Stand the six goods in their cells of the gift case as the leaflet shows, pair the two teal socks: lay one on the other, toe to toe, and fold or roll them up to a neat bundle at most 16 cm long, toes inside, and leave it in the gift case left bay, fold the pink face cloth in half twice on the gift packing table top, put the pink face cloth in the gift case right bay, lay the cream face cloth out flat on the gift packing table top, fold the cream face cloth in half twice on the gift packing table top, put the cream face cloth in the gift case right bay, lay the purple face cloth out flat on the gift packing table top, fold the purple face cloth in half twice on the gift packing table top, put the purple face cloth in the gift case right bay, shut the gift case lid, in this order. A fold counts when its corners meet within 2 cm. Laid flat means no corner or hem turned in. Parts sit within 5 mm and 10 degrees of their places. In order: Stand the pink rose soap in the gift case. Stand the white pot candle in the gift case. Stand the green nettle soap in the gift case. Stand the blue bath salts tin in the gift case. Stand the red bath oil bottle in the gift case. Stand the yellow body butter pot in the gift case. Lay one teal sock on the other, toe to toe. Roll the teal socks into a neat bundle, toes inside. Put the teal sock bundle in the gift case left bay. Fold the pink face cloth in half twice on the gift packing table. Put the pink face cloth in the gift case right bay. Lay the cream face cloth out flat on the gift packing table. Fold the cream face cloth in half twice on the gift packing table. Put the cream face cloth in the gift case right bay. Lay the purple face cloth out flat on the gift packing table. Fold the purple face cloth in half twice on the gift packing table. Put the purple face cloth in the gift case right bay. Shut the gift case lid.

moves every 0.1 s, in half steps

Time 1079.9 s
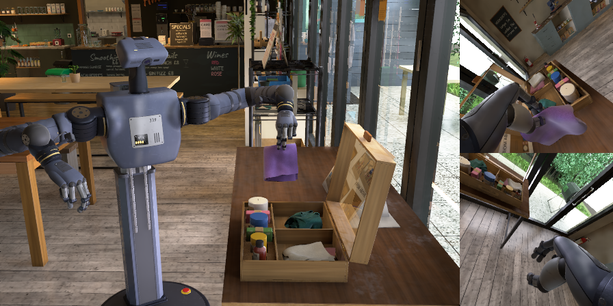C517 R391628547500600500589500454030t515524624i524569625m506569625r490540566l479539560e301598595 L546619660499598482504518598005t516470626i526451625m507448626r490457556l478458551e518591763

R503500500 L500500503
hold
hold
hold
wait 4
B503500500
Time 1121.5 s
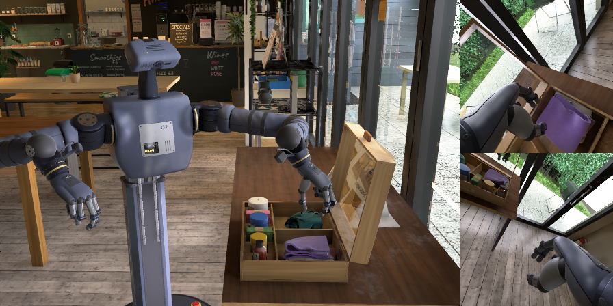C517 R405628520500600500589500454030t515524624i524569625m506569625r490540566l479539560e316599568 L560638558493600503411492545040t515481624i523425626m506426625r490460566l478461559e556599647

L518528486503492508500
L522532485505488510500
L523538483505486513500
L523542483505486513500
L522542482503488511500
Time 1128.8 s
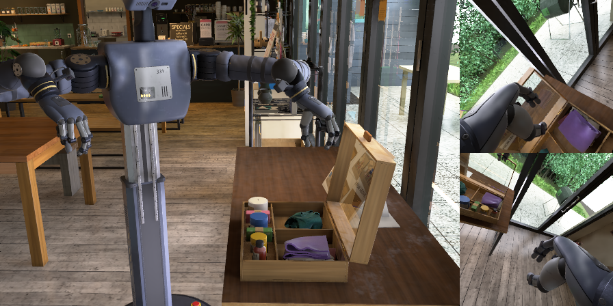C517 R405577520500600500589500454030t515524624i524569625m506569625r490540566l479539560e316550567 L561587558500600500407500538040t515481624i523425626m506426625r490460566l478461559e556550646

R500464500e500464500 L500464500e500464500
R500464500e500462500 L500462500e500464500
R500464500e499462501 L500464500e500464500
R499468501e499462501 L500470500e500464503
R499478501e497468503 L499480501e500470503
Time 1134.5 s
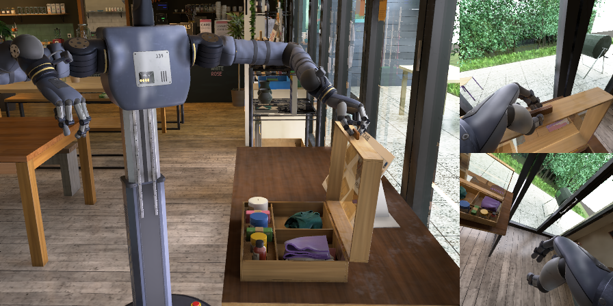C517 R405567520500600500589500454030t515524624i524569625m506569625r490540566l479539560e316537568 L593587589509582444401514504010t516464623i523439625m506439624r490460562l479460556e557539697

L435496503498500479500m500500501r500499498
L435500503496502480500t500501501l500500499
L435502503496502480500t500499500i500502500m500501500
L435504503498500479500t499502501i500501500r500500502l500500502
L435508500498500479500
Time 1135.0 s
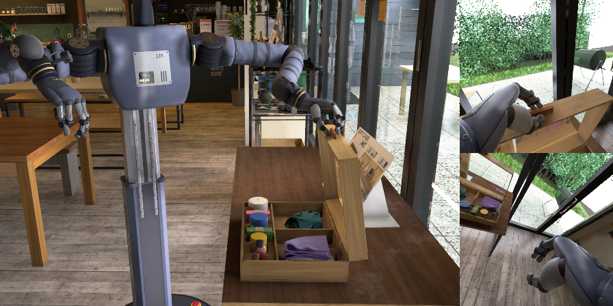C517 R405567520500600500589500454030t515524624i524569625m506569625r490540566l479539560e316537568 L575587590525577442406533504011t515466624i524439625m506440625r491459562l479460556e557541696

L436512502498502479500
L448512501498502485500t500501500m500499500r499500502l500500502
L473508500500500492500
L494504500r500500502
Lr500500502l500501501
L500500500500500500500
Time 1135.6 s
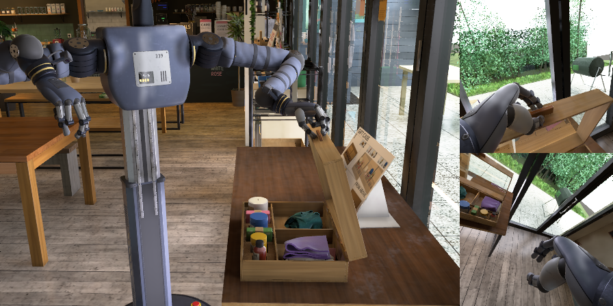C517 R405567520500600500589500454030t515524624i524569625m506569625r490540566l479539560e316537568 L567589590532574441410543504013t515467624i523440625m506439625r490459564l478460558e558546693

L496502502
L487504502498500496500l501500501
L476508503498500493500
L466512502499500489500
L456516501498502485500m500501501
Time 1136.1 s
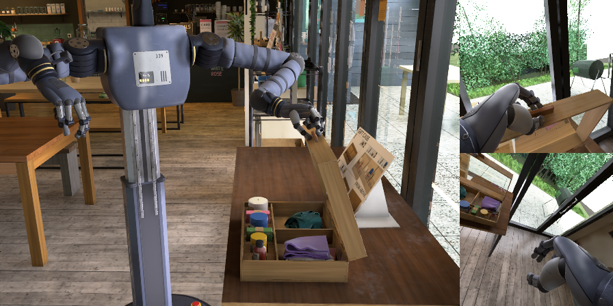C517 R405567520500600500589500454030t515524624i524569625m506569625r490540566l479539560e316537568 L562590591536571440412548503013t515467624i523439625m506439625r490459566l479461560e557549690

L448522501498502482500
L450524501498500485500
L459522501499500486500
L470520500499500489500m500499500
L483516501498500493500
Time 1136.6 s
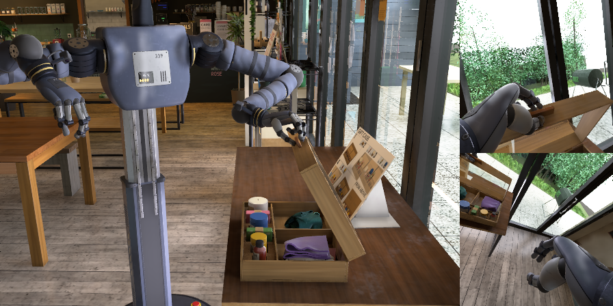C517 R405567520501600500589500454030t515524624i524569625m506569625r490540566l479539560e316537568 L550594591546564438420560503012t515467624i523440625m506440625r490459566l479461560e556559683

L494510500500500497500
L500506500
hold
Lm500499501
Lt500501500i500499500m500497501
L503504500t500510500i500490500m500488501
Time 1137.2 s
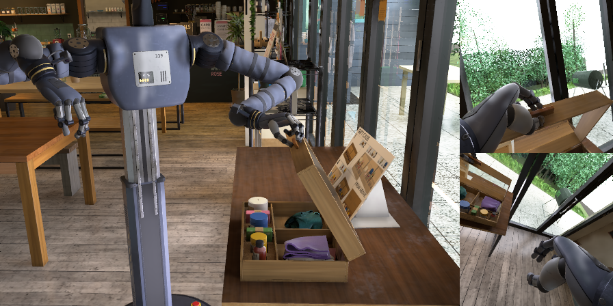C517 R405567520501600500589500454030t515524624i524569625m506569625r490540566l479539560e316537568 L549595591546563438421561503014t515468624i523439625m506439625r490459566l479461560e555561682

L501502499501500499500t500518500i500482500m500476500
L500502500500500497500t500518500i500482500m500475500
Lt499515500m500484499
L503502500t498510499m500499500
L503500500500502497500t498506499m500505500
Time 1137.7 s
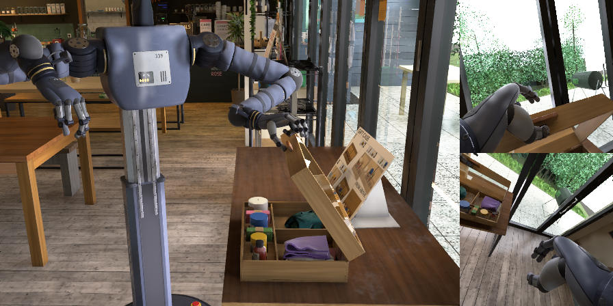C517 R405567520501600500589500454030t515524624i524569625m506569625r490540566l479539560e316537568 L548595591547563438421562503057t516490624i524420625m506416625r490459566l479461560e555561682

Lt497503499
hold
L503500500t497498500
Lt497497501
L503500500499500499500t497496501
Lt497495501
L503502500499500501500t497495500
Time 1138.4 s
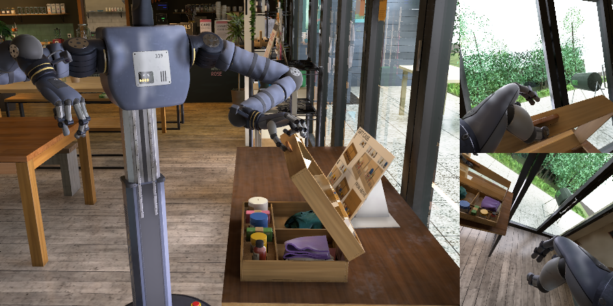C517 R405567520501600500589500454030t515524624i524569625m506569625r490540566l479539560e316537568 L548594591547562437422562503055t516489625i524420625m506419625r490459566l479461560e555561682

L503502500500500503500t497495500
Lt497496500
hold
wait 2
L497504500t497501499i500498500m500498500
L492508500500500497500
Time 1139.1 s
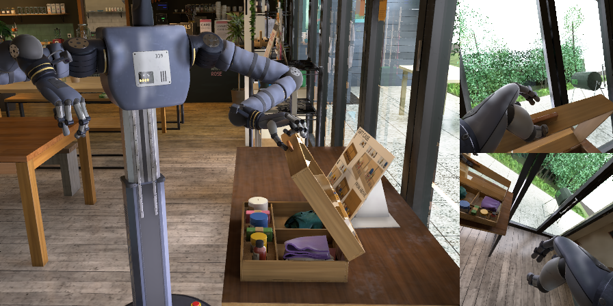C517 R405567520501600500589500454030t515524624i524569625m506569625r490540566l479539560e316537568 L548594591546562437421561503051t515486625i524420625m506419625r490459566l479461560e555561683

L480514501498502496500t497502499e497514486
L472520501498502493500e493520480
L463526502497502492500t497501500
L460532502497502492500t498501500
L459536501498502493500
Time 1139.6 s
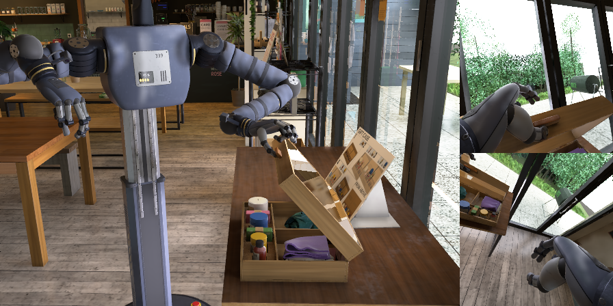C517 R405567520501600500589500454030t515524624i524569625m506569625r490540566l479539560e316537568 L539600592548558435425566503057t514489624i524418625m506417625r490459566l479461560e552568678

L460536502498502493500e473552489
L460538502498502490500e466558499
L463538502498502490500t499498500e463556502
L466540502497502492500t499497501e463550502
L466542502497502492500e462548506
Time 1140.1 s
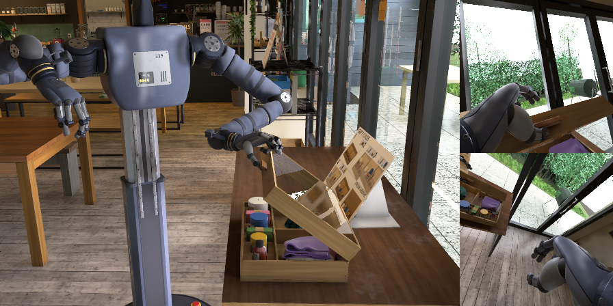C517 R405567520500600500589500454030t515524624i524569625m506569625r490540566l479539560e316537568 L529610592551553433430571503058t514491624i524418625m506417625r490459566l479461560e544582677

L469542501497502492500e461546508
L469544501497502492500t499496500e459544509
L472544501497502492500e458540510
L473546500498502490500e457538512
L475546501500502492500t500496499e457536512
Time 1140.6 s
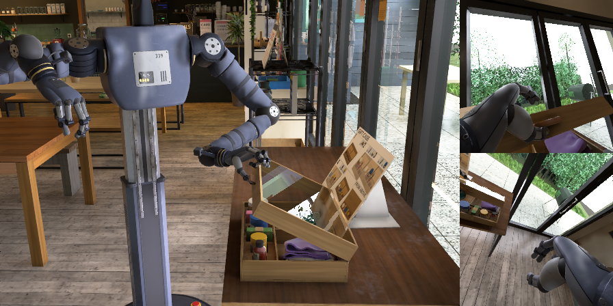C517 R405567519501600500589500454030t515524624i524569625m506569625r490540566l479539560e316537568 L520622593554547431436577502057t514490625i524418625m506417625r490459566l479461560e532594679

L476546500498502493500e457534512
L477548501497502492500e455532511
L480548501497502492500e455530511
L483550501498504493500e455528511
L486550501498504493500t501495500l499500501e457524509
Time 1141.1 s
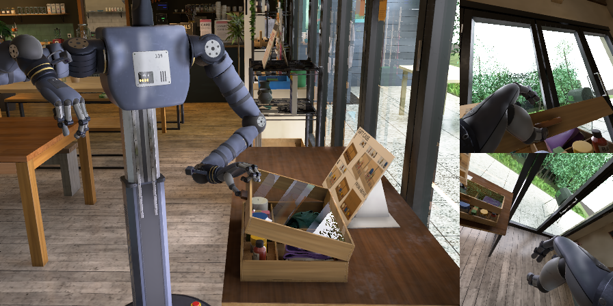C517 R405567519501600500589500454030t515524624i524569625m506569625r490540566l479539560e316537568 L513634593557542429442582502057t514490624i524418625m506417625r490459566l480461559e520603682

L492544500497504494500
L496536502497504494500
L501526501t502494500
L506518500t503494500l499501501
Lt503493500l499501502
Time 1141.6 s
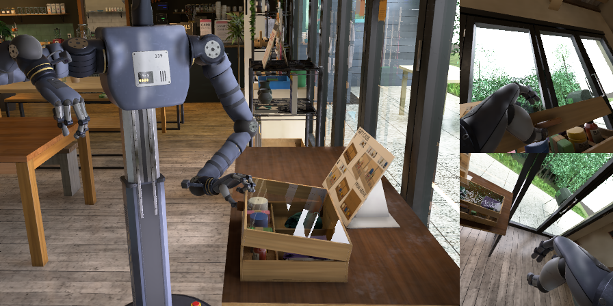C517 R405567519501600500589500454030t515524624i524569625m506569625r490540566l479539560e316537568 L510643593558539429446584502058t513491624i524418625m506417625r490459566l479461559e513606681

hold
Lt504492500
Ll498500502
L510502498
L510506498494506500500t504491500
L508512497l498500502
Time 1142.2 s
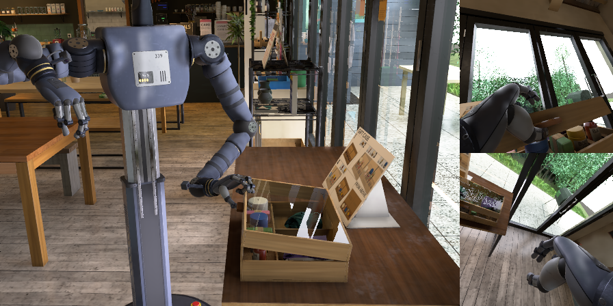C517 R405567520501600500589500454030t515524624i524569625m506569625r490540566l479539560e316537568 L509644593558538428447585502057t514490624i524418625m506417625r490460566l479461559e513607681

L510520495494506500500
L511526497494506500500
L513528495496506499500t505490500
L513530495496506499500
L507528495493506499500l499500502
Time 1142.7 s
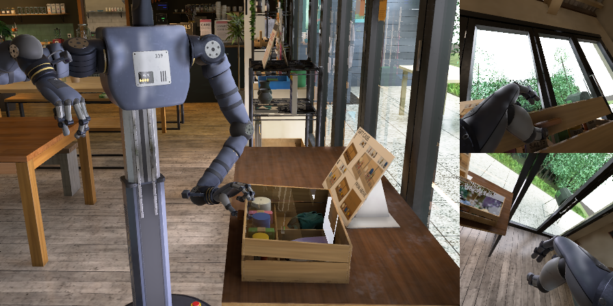C517 R405567520501600500589500454030t515524624i524569625m506569625r490540566l479539560e316537568 L509651593559536427450587502058t513491624i524418625m506417625r490459566l478461560e509608679

L504524496
L504522496494506500500t506489500
L507520495496506499500t507488500
L508518494
L510518495t507487499
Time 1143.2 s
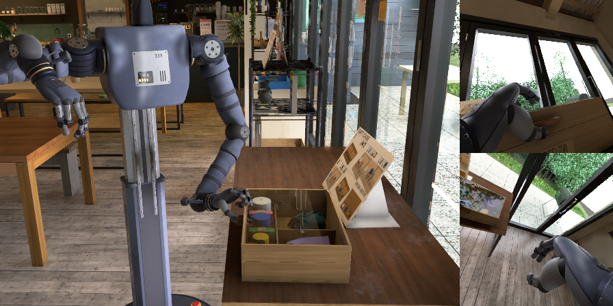C517 R405567520501600500589499454030t515524624i524569625m506569625r490540566l479539560e316537568 L508655593559533427453588503056t514489625i524418625m506417625r490459566l479460561e505610676

L511518494494504503500
L514520494t506491499l498501501
L515520495
L518520495492506503500t505495499
L518518495t503497499l498502500
